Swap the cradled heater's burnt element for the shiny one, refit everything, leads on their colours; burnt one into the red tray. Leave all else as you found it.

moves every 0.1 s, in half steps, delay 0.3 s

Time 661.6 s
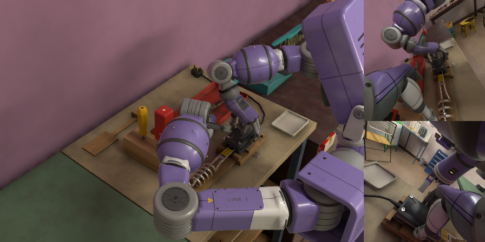C540 R555753540499600501577501437058t516507624i524581625m507581625r490544555e604696559 L522738509500600501475501403066t515508624i516398625m506457574r490460566e501698413

Rt500498500r500499505
Rr500499505
Rr500499505
R500502500t499501500r500499504
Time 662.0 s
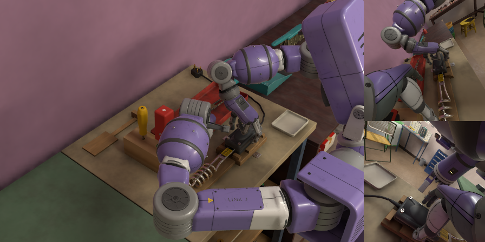C540 R555753540499600501577501437071t516502624i524588625m507588625r490542559e604696559 L522738509500600501475501403066t515508624i516398625m506457574r490460566e501698413

R500504500r500499504
R500506500r500499502
R500502500
R500490500
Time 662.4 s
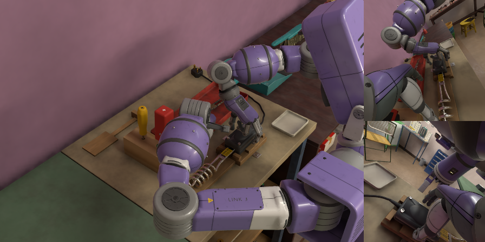C540 R555754540499600501577501437072t515503624i524590625m507590625r490541564e604696559 L522738509500600501475501403066t515508624i516398625m506457574r490460566e501698413

R500474500e500482500
R500460500e502470499
R500452500
R500456500
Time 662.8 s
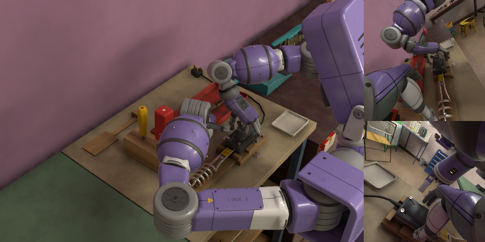C540 R555753540499600501577501437072t515504624i524590625m507590625r490540566e604696559 L522738509500600501475501403066t515508624i516398625m506457574r490460566e501698413

R500468500
R500482500
hold
hold
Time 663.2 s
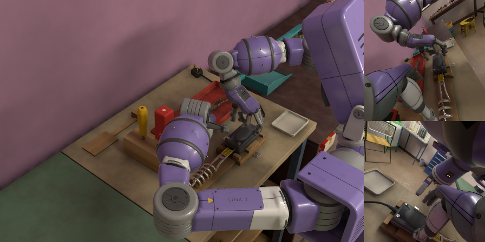C540 R555743540499600501577501437072t515504624i524590625m507590625r490540566e604690559 L522738509500600501475501403066t515508624i516398625m506457574r490460566e501698413

hold
Lm500500501
Lt500501500i501499500m500499512r500501505
Lt500502500i503497500m498487534r499499525
Lt500503499i505496499m498456547r498473550
Lt500503499m498442538r498445550
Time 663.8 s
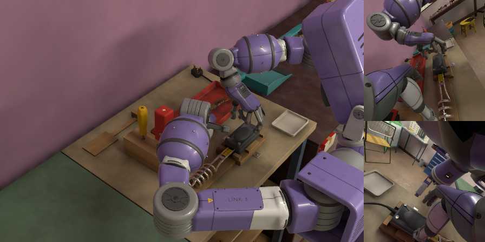C540 R555742540499600501577501437072t515504624i524590625m507590625r490540566e605689559 L522738509500600501475501403066t515508624i516398625m506457575r490460566e501698413

Lm500451517r498436529
Lm500474502r499461507
Lm500490499r500480498
hold
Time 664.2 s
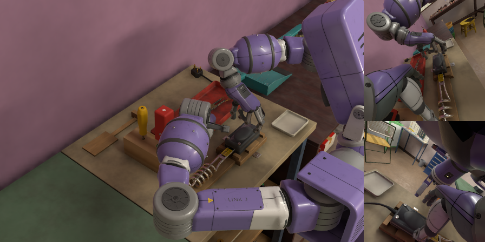C540 R555742540499600501577501437072t515504624i524590625m507590625r490540566e604689559 L522738509500600501475501403093t515511623i520396625m504410625r488425621e501698413

hold
hold
R505498507500510500500 L497480499501504502500t500493501i500502500m500504500r500503500
R509498513500524500500 L493458500503508501500t500487501i500508500m500509500r500509500
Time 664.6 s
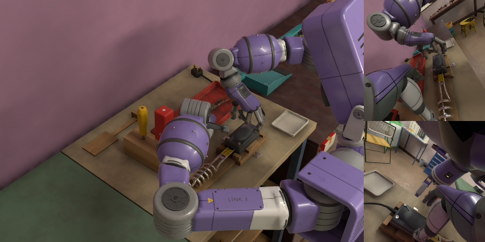C540 R555742540499600501577501437072t515504624i524590625m507590625r490540566e604689559 L522738509500600501475501403096t515512623i521396625m504394625r488394622e501698413

R514496520500538500500 L489432502503512498500t500485501i500511500m500513500r500512500
R517496525500548500500e546496521 L485414503503514498500t500487500m500513500r500512500
R522494531500556500500e560494524 L482398503504516499500t499487500i501509499m500513500r500512500
R526494533500560500500e566498525 L476390504506518498500t499493500i501512500m500512500r500512500
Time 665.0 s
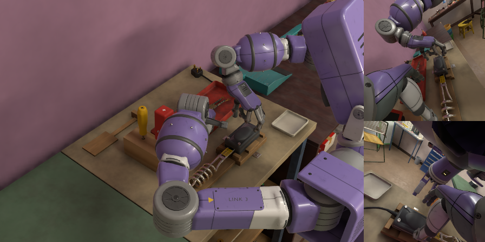C540 R556742541500600501569501428072t515504624i524590625m507590625r490540566e607689560 L521732509500600502471502404087t515503624i520402626m504400625r488400622e501697413

R526494533500562500500e574498522 L452404509505516497500t500495500i500502500m500501500r500507500
R524494532500564500500e574500519 L427430514503512498500t501491499i500503500m500501500r500505500
R524492535498564501500e579500516 L410462518t500498500i500503500m500502500r500502500
R524494535498562501500e578502511 L413494519500502500500t500497500i500504500m500503500r500503500
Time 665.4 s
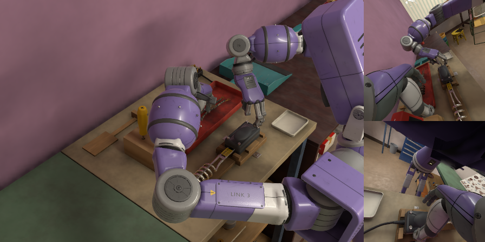C540 R561741548500600502533502406072t515504624i524590625m507590625r490540566e619689565 L517710510502600506459506409059t515490624i521416625m504416625r488415621e501690416

R524494535500564500500e579500509 L425504515t500490499i500509500m500506500
R526494533500564500500 L446504510t500501500i500502500m500503500
R526494533498564501500 L472504505t500496500i500504500
R524494532498562501500e573498493 L491502501t500507501i500498500
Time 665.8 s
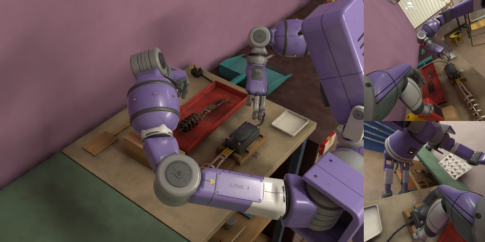C540 R566739556500600501485501401072t515504624i524590625m507590625r490540566e635689569 L498703513504600507455508411053t515485624i521418625m504417625r488418621e501687424

R526494533500564500500e571494490
R526494533500564500500e567498488
R526494533500562500500e563502486
R526492533500562500500e564504483
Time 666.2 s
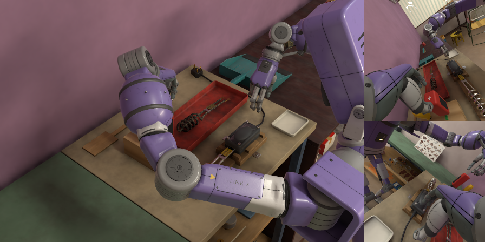C540 R571738563500600501441501419072t515504624i524590625m507590625r490540566e652689569 L493704514503600507456508411048t515483624i521421625m504419625r488419622e502687428

R523494530500560500500e556506483
R518496526500552500500e543504485
R515496521500540500500e531502488
R511498516500528500500e525502490
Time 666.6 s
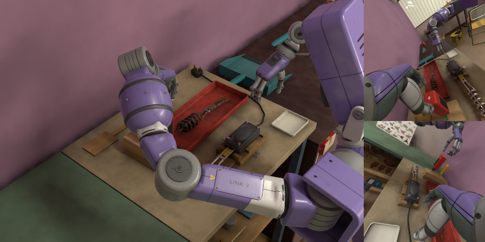C540 R576737570501600500411501455072t515504624i524590625m507590625r490540566e666689566 L493704514503600507456508411052t515487625i521420625m504419625r488419622e502687428

R506498508500516500500
hold
R500500500500500500500
hold
